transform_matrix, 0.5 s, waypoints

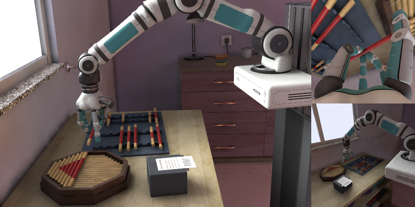R 737 -15 92, 4 -2 -100, 99 -10 4, 11, tips 0 -13 147, 96 -31 142, 8 11 146, -8 11 147, -97 -31 141. Base. Camera 649 1249 588, -11 -94 -31, -99 13 -4
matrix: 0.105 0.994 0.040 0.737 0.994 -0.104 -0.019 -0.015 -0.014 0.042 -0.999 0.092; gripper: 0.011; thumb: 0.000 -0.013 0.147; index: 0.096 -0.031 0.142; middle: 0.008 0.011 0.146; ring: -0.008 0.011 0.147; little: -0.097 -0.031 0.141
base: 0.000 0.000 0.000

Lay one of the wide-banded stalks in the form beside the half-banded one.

matrix: 0.141 0.967 0.212 0.750 0.990 -0.136 -0.039 0.102 -0.009 0.215 -0.976 0.094; gripper: 0.000; thumb: 0.000 -0.009 0.144; middle: 0.006 0.008 0.144; ring: -0.006 0.007 0.145; little: -0.096 -0.031 0.141
